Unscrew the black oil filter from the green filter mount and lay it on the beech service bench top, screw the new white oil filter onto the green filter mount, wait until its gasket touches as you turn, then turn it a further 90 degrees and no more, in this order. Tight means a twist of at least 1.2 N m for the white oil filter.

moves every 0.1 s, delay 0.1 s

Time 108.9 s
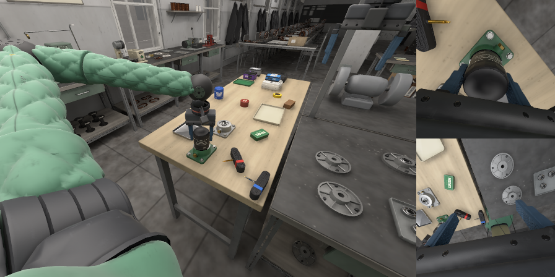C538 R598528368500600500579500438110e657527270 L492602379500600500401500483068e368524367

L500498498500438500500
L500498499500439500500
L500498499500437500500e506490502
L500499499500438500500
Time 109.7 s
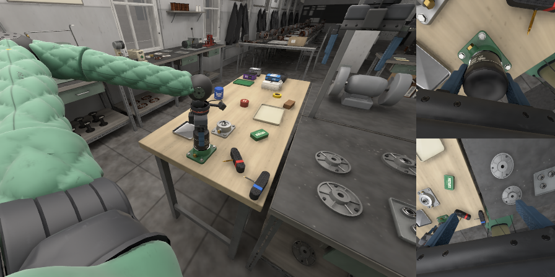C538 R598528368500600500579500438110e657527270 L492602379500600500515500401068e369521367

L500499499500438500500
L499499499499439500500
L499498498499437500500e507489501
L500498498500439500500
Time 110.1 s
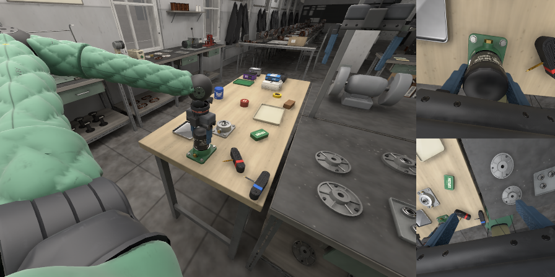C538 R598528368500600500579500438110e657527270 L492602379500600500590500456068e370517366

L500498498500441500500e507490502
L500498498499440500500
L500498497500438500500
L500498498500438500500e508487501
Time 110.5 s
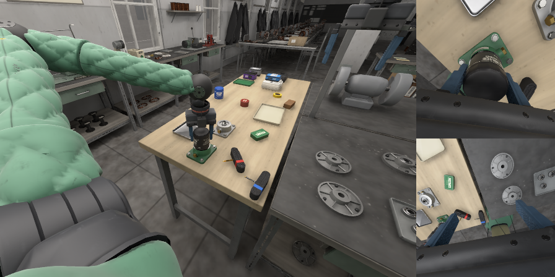C538 R598528368500600500579500438110e657526270 L492602379500600500593500537068e371513365

L501498498500440500500
L501498498500441500500e509488502
L501498498500446500500
L501498498500464500500
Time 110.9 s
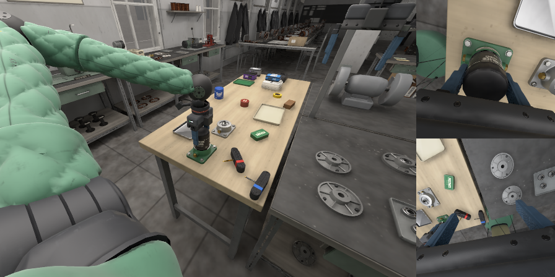C538 R598528368500600500579500438110e657527270 L492602379500600500535500594068e372509365

L501498498500486500500
hold
hold
L500498499500500500500
hold
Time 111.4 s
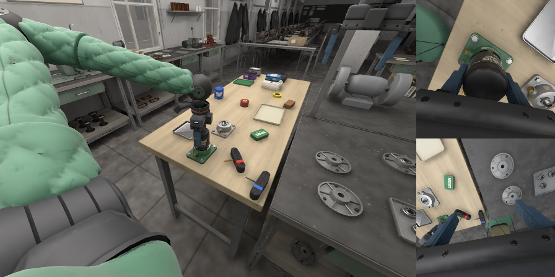C538 R598528368500600500579500438110e657527270 L492602379500600500522500597068e372508364

hold
hold
L501498498500501500514
L502498498500506500511
L503498498500525500500
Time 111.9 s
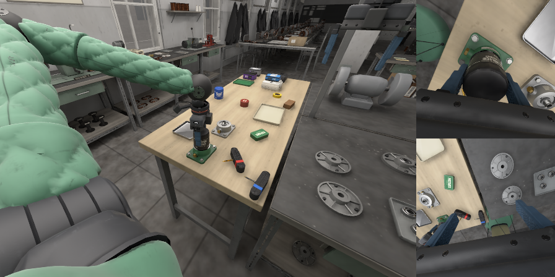C538 R598528368500600500579500438110e657527270 L492602379500600500525500597076e372508364

L502498498500545500500
L500499499500557500500e502510506
L499499499500559500500
L499499499500557500500e503510506
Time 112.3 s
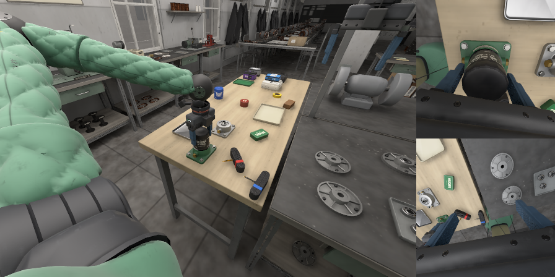C538 R598528368500600500579500438110e656527270 L492602379500600500576500565079e372511365

L499498498500558500500
L500498499500558500500
L500498499500558500500e504505505
L500498499500557500500
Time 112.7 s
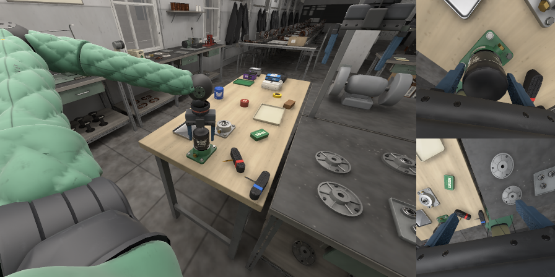C538 R598528368500600500579500438110e657527270 L492602379500600500597500477079e370516366

L500499498500558500500
L500499498500558500500e504505505
L500498498500558500500
L500498499500558500500
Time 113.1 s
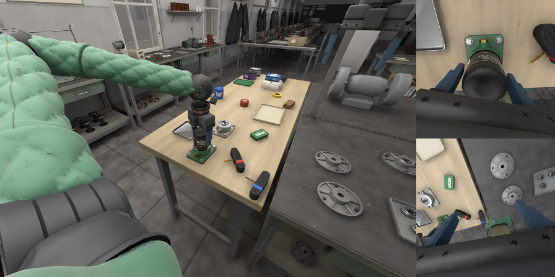C538 R598528368500600500579500438110e657527270 L492602379500600499549500413079e370519367

L500498499500558500500
L500498499500558500500e503504504
L500498499500558500500
L500499498500557500500
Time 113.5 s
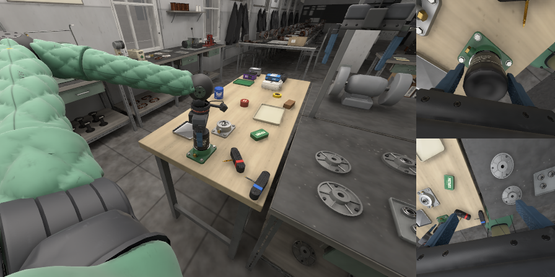C538 R598528368500600500579500438110e657526270 L492602379500600499468499405079e369521367

L500499498500558500500
L500498498500557499500e502505503
L499498499500558499500
L499498499500558500500
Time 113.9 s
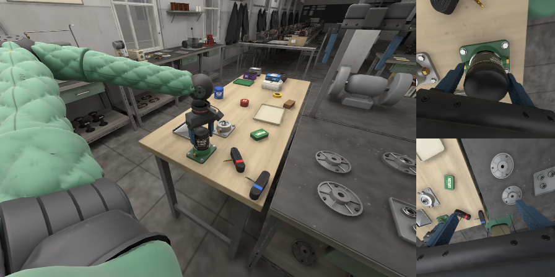C538 R598528368500600500579500438110e657526270 L492602379500600499409500458079e368523367

L500498499501559500500e504500504
L501498499500557500500
L500499499500559500500
L500499499500557500500e504503504
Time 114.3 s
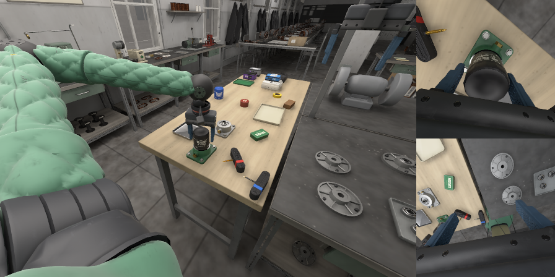C538 R598528368500600500579500438110e657527270 L492602379499600499405500530079e369524368

L500498498500558499500
L499498498500559499500
L499498499500555500460
L500499499500534500460
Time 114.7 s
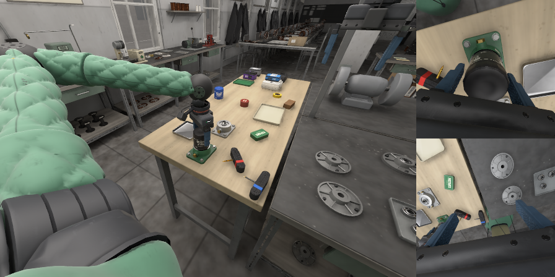C538 R598528368500600500579500438110e657527270 L492602379500600500466500594079e368527368

L501499498500508500460
L500498498500477500460e505499503
L500498498500455500490
L500498498500443500490
